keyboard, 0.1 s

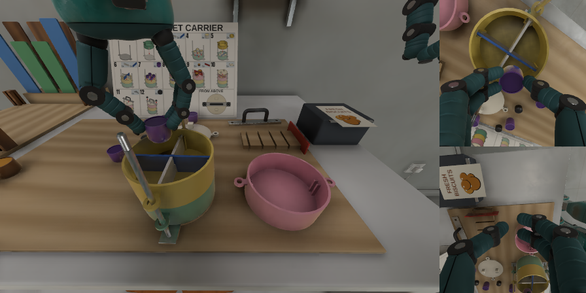R 249 9 209, 0 100 1, -2 1 -100, 10, tips 0 -14 146, 12 14 147, -12 13 147. L -87 89 178, 1 100 0, -88 1 -47, 25, tips 0 22 145, 12 -20 146, -12 -22 147. Base. Head 0 37. Camera 233, 0 60 80, 100 0 0

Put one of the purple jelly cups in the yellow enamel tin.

R> x1 L> a1 f6 w2 x15
